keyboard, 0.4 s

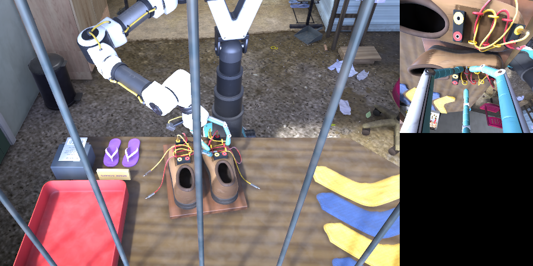R 21 912 793, 31 95 -1, 22 -6 97, 48, tips 0 -15 199, 13 8 199, -52 30 200. Base. Camera 1835, -1 72 69, 100 2 0

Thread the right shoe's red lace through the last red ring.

> f1
